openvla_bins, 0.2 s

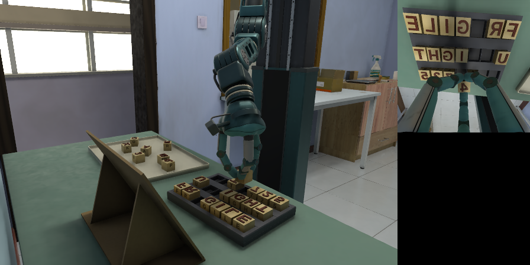R 91 87 662, 1 96 28, -24 -27 93, 21, tips 0 -9 151, 8 5 153, -33 19 153. Base. Camera 332, 1 -96 -27

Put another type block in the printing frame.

131 129 125 127 133 130 10 128 128 128 128 128 128 128 128 128 128 128 128
